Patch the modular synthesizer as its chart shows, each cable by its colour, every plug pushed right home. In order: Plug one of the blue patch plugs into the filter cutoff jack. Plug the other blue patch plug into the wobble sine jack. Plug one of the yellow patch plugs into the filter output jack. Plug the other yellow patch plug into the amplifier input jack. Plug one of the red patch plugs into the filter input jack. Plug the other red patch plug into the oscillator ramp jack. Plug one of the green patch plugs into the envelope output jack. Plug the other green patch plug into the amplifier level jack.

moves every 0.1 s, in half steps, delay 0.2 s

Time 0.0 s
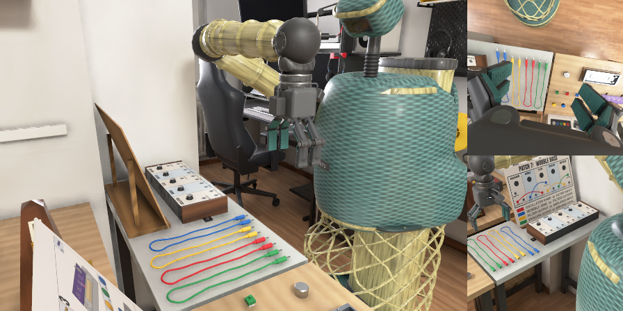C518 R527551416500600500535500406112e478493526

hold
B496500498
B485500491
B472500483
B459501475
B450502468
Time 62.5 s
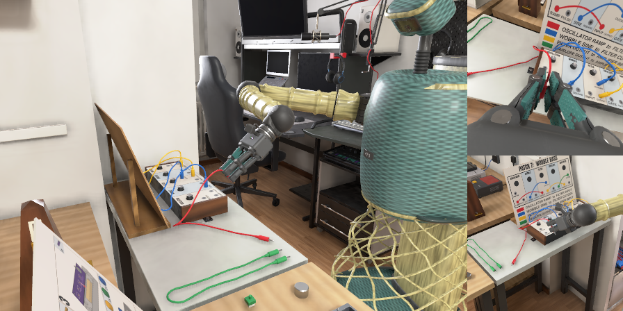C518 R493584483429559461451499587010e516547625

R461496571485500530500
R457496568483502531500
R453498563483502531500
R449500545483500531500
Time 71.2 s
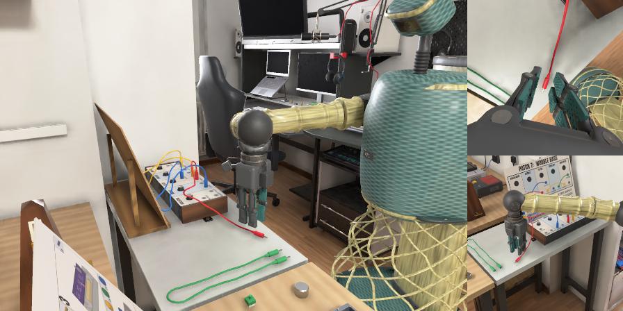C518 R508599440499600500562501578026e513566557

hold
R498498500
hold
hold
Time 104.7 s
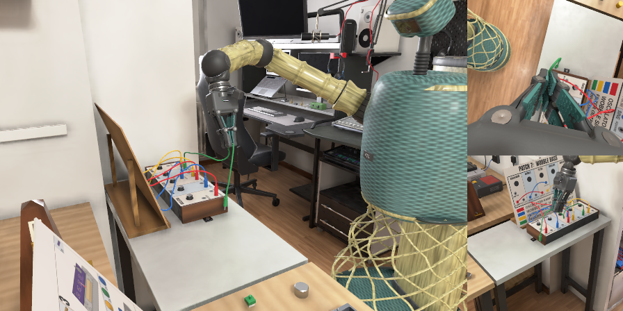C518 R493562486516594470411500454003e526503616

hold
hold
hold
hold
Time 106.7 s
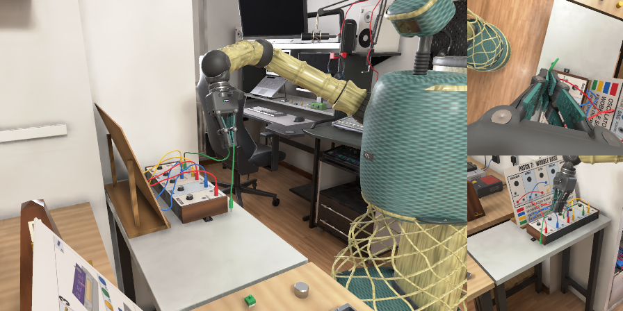C518 R493562486516594470411500454003e526503616

hold
hold
hold
hold
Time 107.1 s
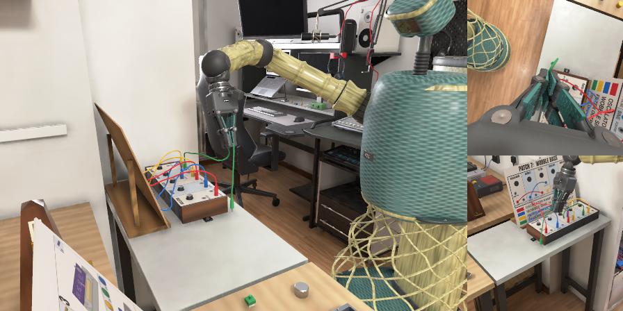C518 R493562486516594470411500454003e526503616

hold
R506504501
R511510502
R509518512503500503500
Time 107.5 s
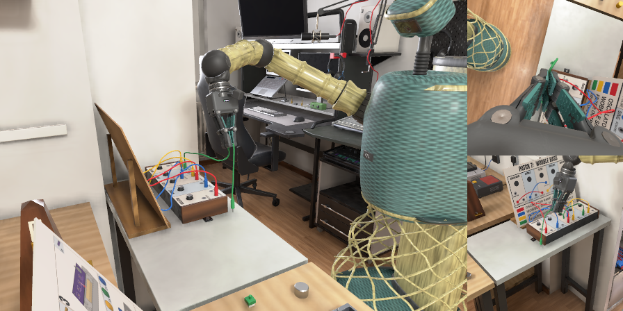C518 R493562486516594470411500454003e526503616

R504524524505500505500
R489530540509502510500e513486520
R474536554513502513500
R467544559516502517500
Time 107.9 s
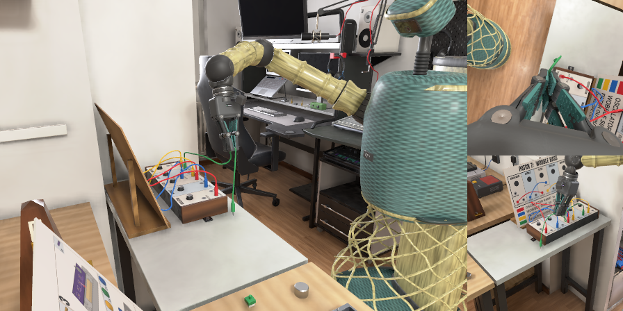C518 R494567489513595472411499454003e527503618

R464556558519502518500
R466564554516502517500
R467568551514502517500
R470576546512502516500
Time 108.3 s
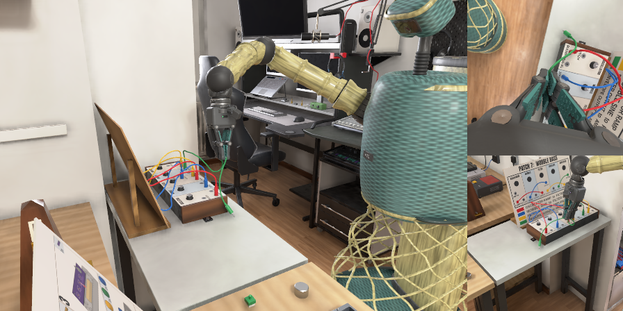C518 R486578502500599483411493455003e529500622

R472578540509502512500
R478578530509502510500
R486570520506502509500
R499552496503502505500
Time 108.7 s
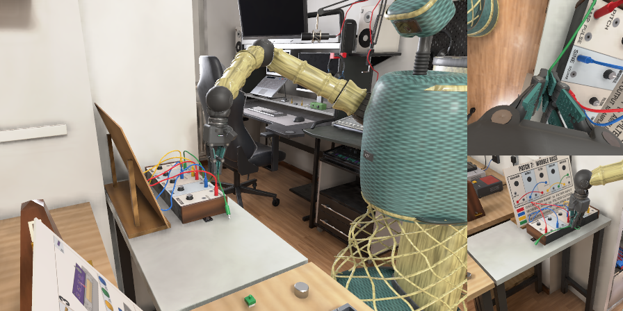C518 R480595512490599491411488456003e529503624

R512532472501502504500
R522520456
R527512448
R527510448500502500500
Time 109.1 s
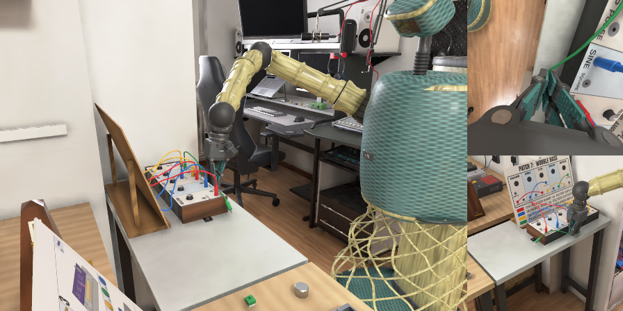C518 R480605509486599494411485457003e526505620

R524510453
R518508463
R513504476
R506502490
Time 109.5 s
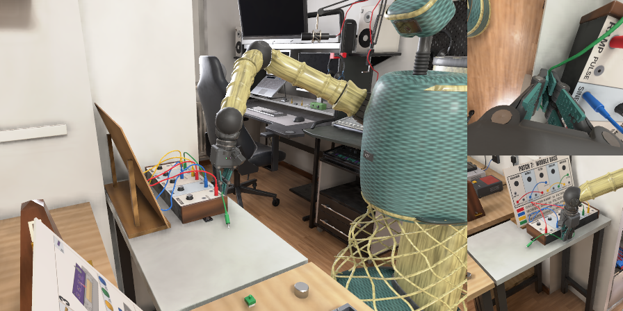C518 R485608500486599494411485458003e524504610

hold
hold
hold
R501500498500500500513
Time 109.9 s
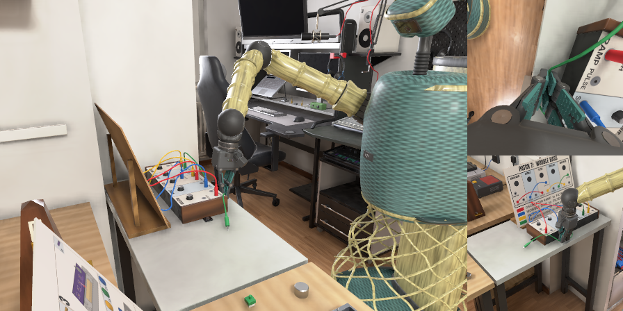C518 R487608497486599494411485458003e524505607

hold
hold
hold
hold
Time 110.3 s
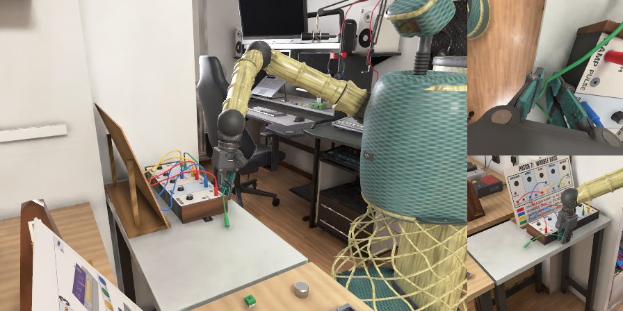C518 R487608496486599494411485458016e524505607

hold
hold
hold
hold
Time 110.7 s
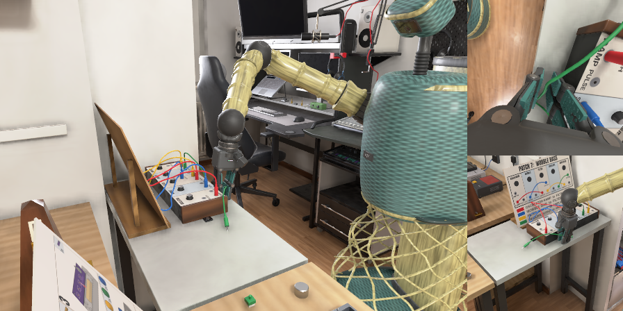C518 R487608497486599494411485458016e524505607

hold
R502488501
R505474503
R512454505
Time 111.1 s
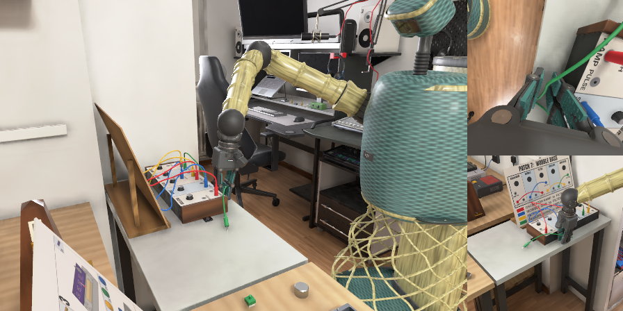C518 R487608497486599494411485458016e524505607

R516440506
R518428506500506500500
R521428501500516498510
R521442493499530496500
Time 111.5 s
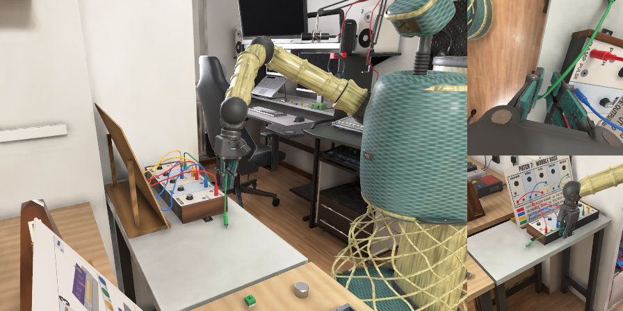C518 R489599498486599494411485458016e526500610

R521462485501544494500
R519476477498556492500
R518486471498564492500
R518488471498568492500e517466449
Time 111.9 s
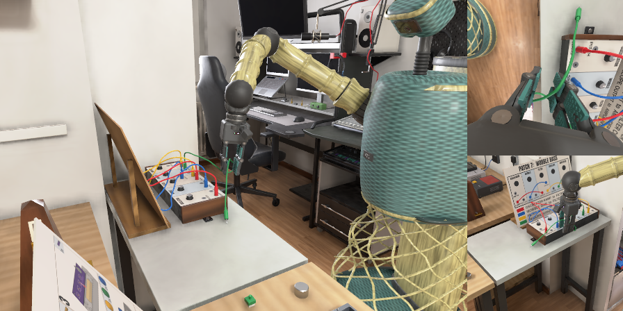C518 R494587497488599496403487478026e531492609

R519490469498568492500
R520488471498568492500
R520490471498568492500
R519490469499570494500
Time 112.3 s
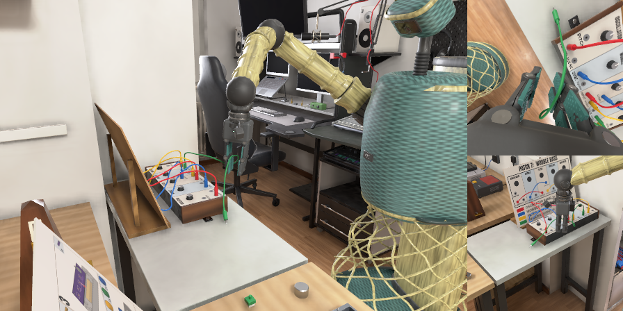C518 R498584489493600500406494534026e534485599

R519492467499568496500
R516494465500566500500
R512496464502566508500
R507500459504566516500e547452413
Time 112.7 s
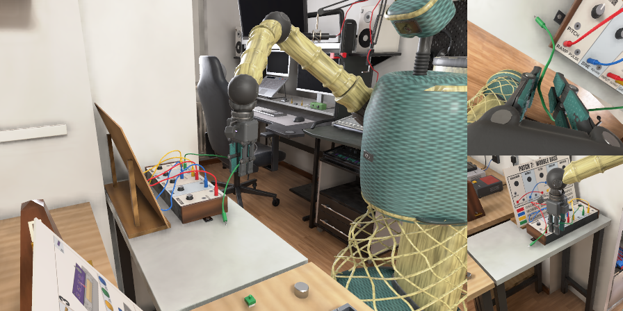C518 R502582484497600501431497572026e538479589

R505502453507566519500e557452396
R505504452509566520500e563460384
R503504454509564522500e566470379
R503504454510564524500e560482381
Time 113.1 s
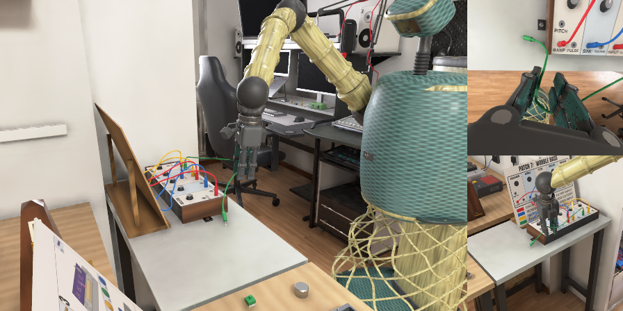C518 R504582475490599507475491597026e548470571

R505504453509564522500e532508402
R501506452509566522500e500534424
R497512453509566522500e478552435
R492514450511566522500e466566436
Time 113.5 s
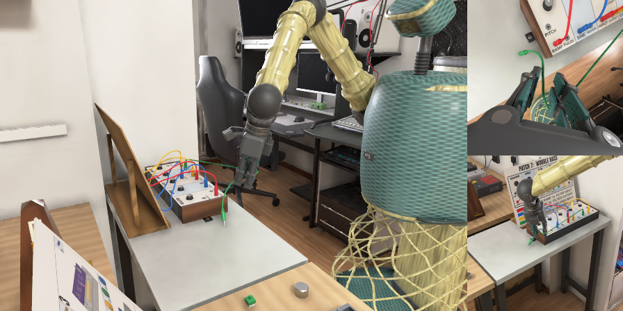C518 R504583464480595523532484593027e559467547

R488518443511566522500e457584434
R479526439509566522500e454600435
R471530441509566520500e452614435
R474532444509564519497e455618439
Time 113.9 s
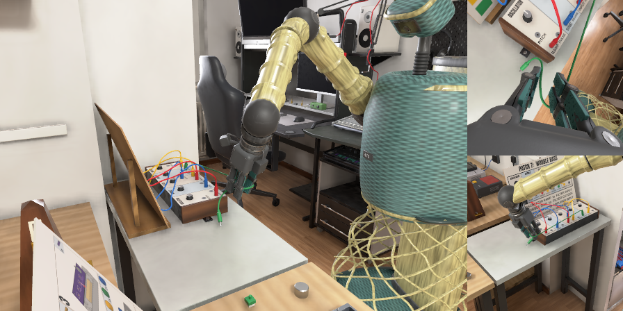C518 R499587456480589540574487566026e551481535

R481532447506558517490e463612441
R492532457505544513505e477590456
R502530465502532508509e490564465
R509522469499518504500e496538476
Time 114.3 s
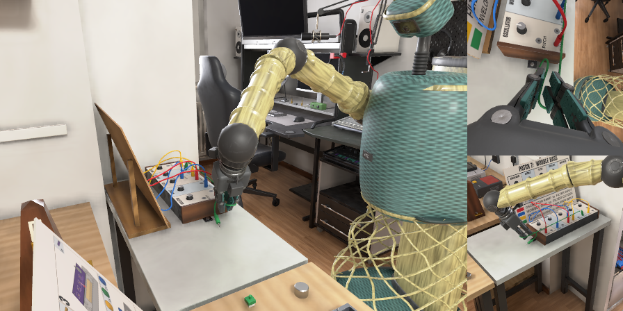C518 R489594450486584553595497530014e541504525

R516514472498510500500e500522484
R520510473e503512487
R520508471
hold
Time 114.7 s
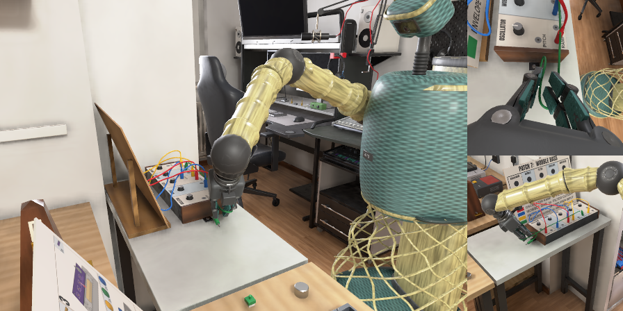C518 R488598450488582556598500521022e539511522

R518506471
hold
hold
hold
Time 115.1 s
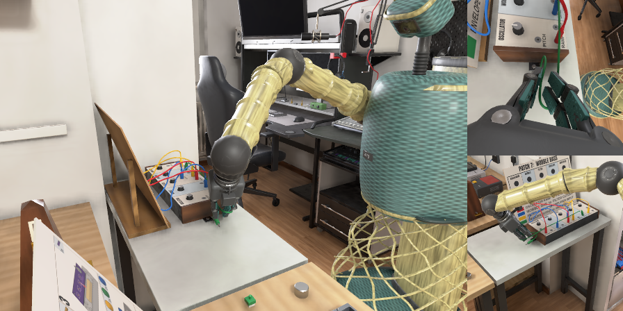C518 R488598450488582556598500521021e539511522

hold
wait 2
R520504473
R524502478
R526496488
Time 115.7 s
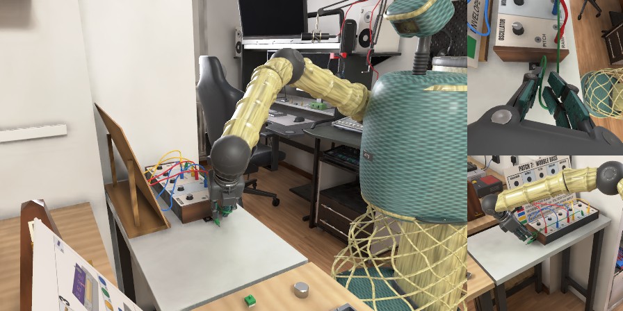C518 R488598450488582556598500521021e539511522

R532490503
R537484516
R539478526
R538476532
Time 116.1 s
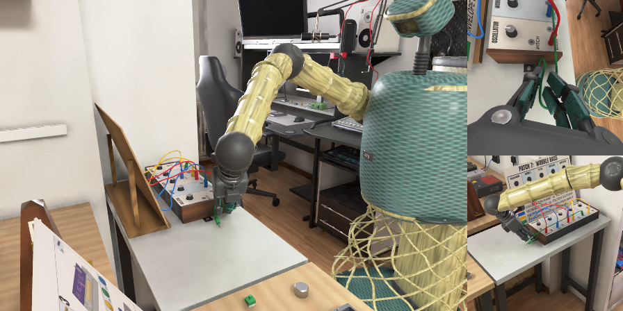C518 R491597454488582556598500521021e539508525

R535474535
R530476538
R522482530
R515490519
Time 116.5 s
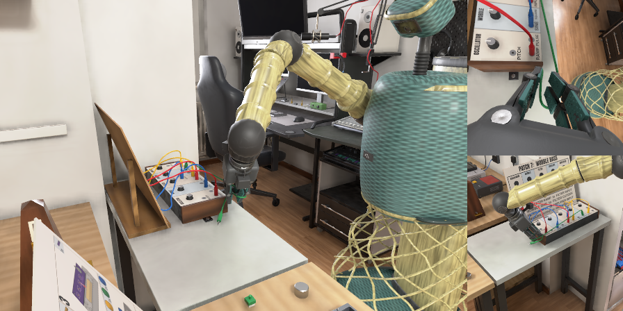C518 R498592462488583555598500521023e539498534

R510496508
R504498501500502498500
R501498498
hold
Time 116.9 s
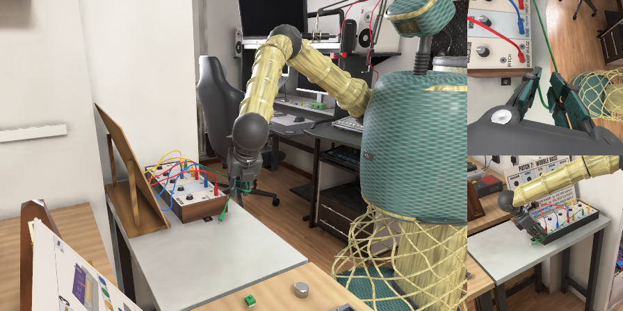C518 R500590466489583555598500519024e539493539

R503500495
hold
hold
hold
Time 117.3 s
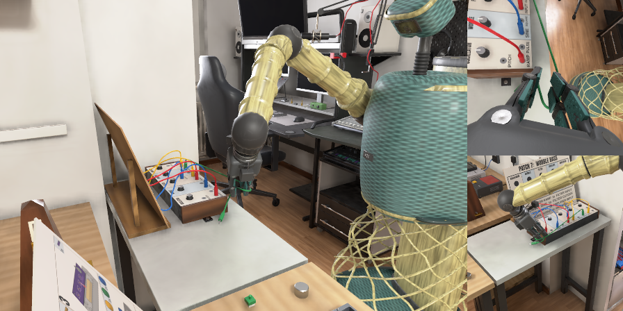C518 R500590466490583555598500519024e539493539

hold
hold
hold
hold
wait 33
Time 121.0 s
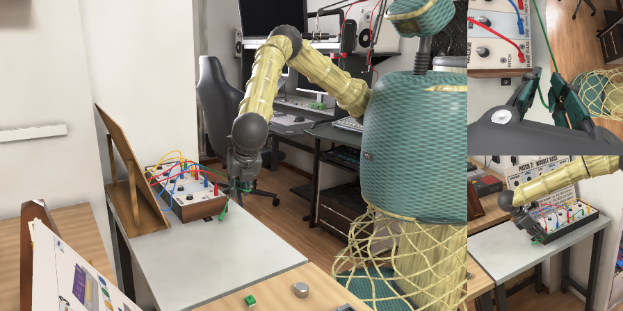C518 R500590466490583555598500519024e539494539

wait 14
R501498506
R499496513500500498490
R498496511500500498490
R501498504500500498490
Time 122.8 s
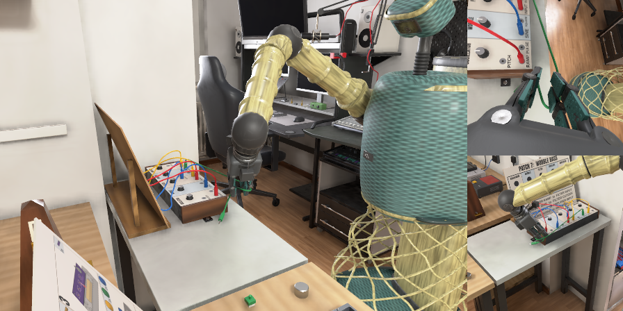C518 R500590466490583555598500519024e539493540

R500500500500500500492
R500500500500500500492
hold
R500500500500500500495
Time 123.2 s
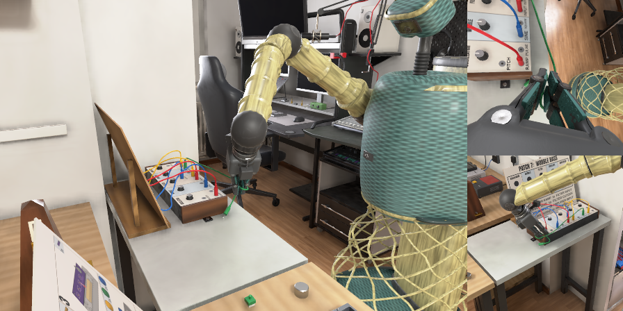C518 R500589468490583555598499519005e539493541

hold
hold
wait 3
R502496500498496499500
R503492503493492498500
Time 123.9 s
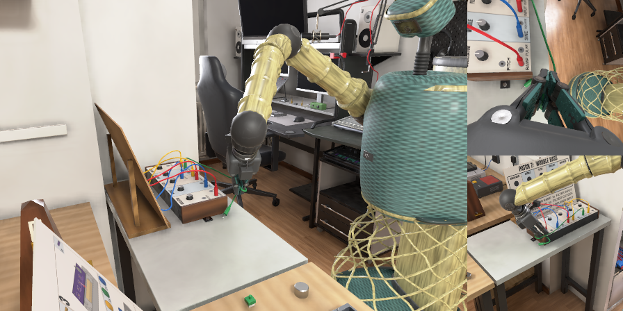C518 R499589468490583555598499519002e539493541

R504486507489488496500
R503480512484484494500
R505474513480478493500
R505472513475476492500
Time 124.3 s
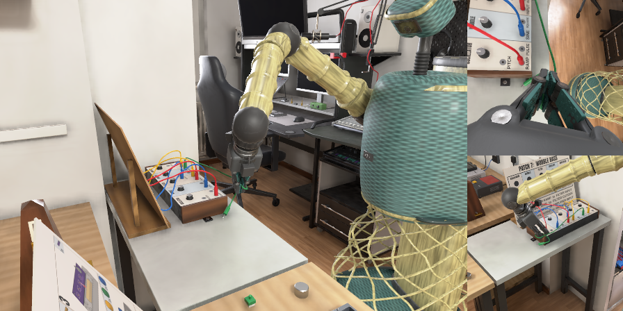C518 R500588468489586550597499525002e538491545

R506472515475474492500
R506474515477472489500
R507478511481470490500
R508484508484470492500
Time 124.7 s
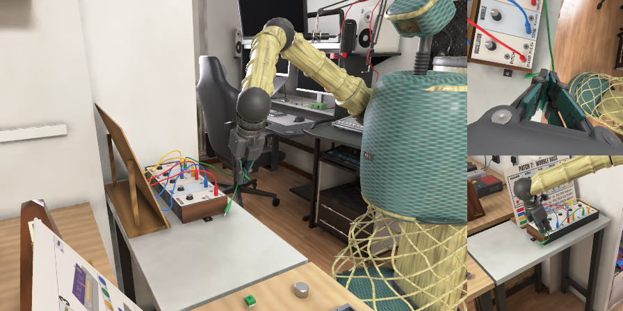C518 R501583471486593535592498540002e536486562

R509490502487468491500
R509494502491466490500
R508496500496466491500
R510496500496466491500e483524531
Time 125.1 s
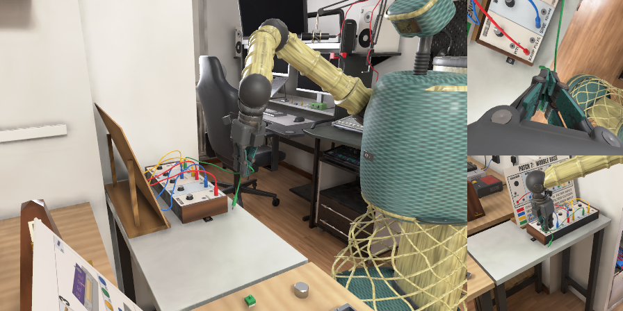C518 R502578473487597519580499560002e533487576

R510496500494464491500
R511498502494464491500
R511498502494464491500
R512496499496464491500
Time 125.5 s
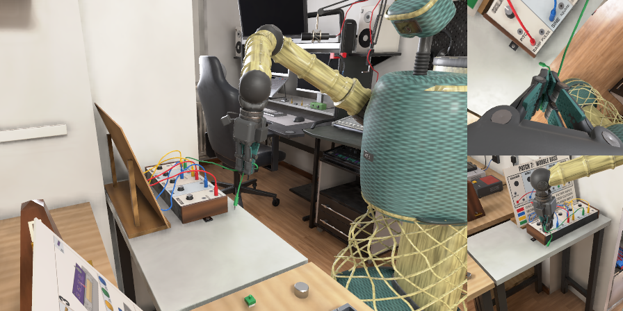C518 R505577473490599510558497581002e530491582

R508496500496466491500
R508496500494466491500
R510498500494464491500
R510498500496464493500
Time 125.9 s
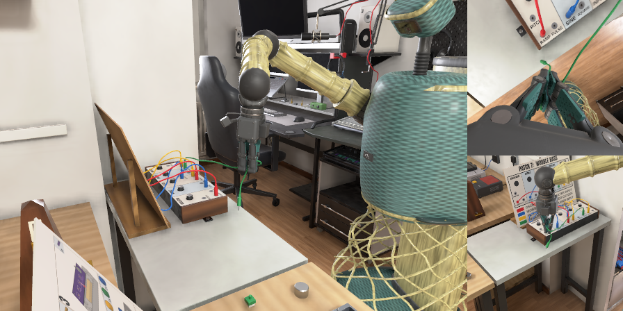C518 R507577473495600504534498594002e527496588

R506498499497464497500
R505498495498464499500
R502500493498464500500
R500502492499464502500
